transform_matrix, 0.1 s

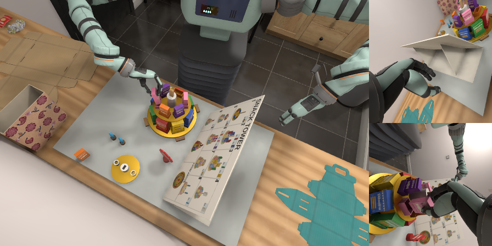R 429 -177 190, 35 35 -87, -34 91 24, 11, tips 13 27 105, 20 52 105, 5 50 106. L 460 289 240, 0 0 -100, -71 71 0, 25, tips 12 -21 104, 20 -58 105, 5 -58 105. Base. Camera 831 -9 825, -43 -5 -90, -20 98 4
right matrix: -0.873 -0.339 0.350 0.429 -0.211 0.911 0.355 -0.177 -0.439 0.236 -0.867 0.190; gripper: 0.011; thumb: 0.013 0.027 0.105; index: 0.020 0.052 0.105; middle: 0.005 0.050 0.106
left matrix: -0.708 -0.706 0.001 0.460 -0.706 0.708 0.001 0.289 -0.002 0.000 -1.000 0.240; gripper: 0.025; thumb: 0.012 -0.021 0.104; index: 0.020 -0.058 0.105; middle: 0.005 -0.058 0.105
base: 0.000 0.000 0.000

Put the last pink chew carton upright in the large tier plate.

right matrix: -0.867 -0.321 0.382 0.427 -0.187 0.919 0.348 -0.177 -0.463 0.230 -0.856 0.189; gripper: 0.000; thumb: 0.014 0.040 0.101; index: 0.019 0.047 0.104; middle: 0.005 0.043 0.104
left middle: 0.005 -0.059 0.105
